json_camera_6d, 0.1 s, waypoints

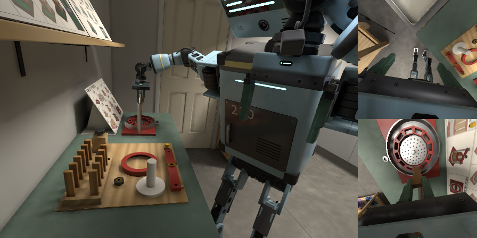R -253 -126 1254, -9 94 33, -99 -4 -17, 23. L 176 8 347, -8 94 34, -69 -30 66, 110. Base. Camera 494, 8 -94 -34
{"right": {"position": [-0.253, -0.126, 1.254], "rotation": [0.146, 0.340, -0.929, -0.985, -0.036, -0.168], "gripper": 0.023}, "left": {"position": [0.176, 0.008, 0.347], "rotation": [-0.722, 0.177, -0.669, -0.687, -0.297, 0.664], "gripper": 0.110}, "base": [0.000, 0.000, 0.000]}

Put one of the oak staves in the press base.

{"right": {"position": [-0.256, -0.095, 1.267], "rotation": [0.148, 0.340, -0.929, -0.985, -0.037, -0.170], "gripper": 0.000}, "left": {"position": [0.176, 0.008, 0.348], "rotation": [-0.722, 0.177, -0.669, -0.687, -0.298, 0.662], "gripper": 0.110}, "base": [0.000, 0.000, 0.000]}
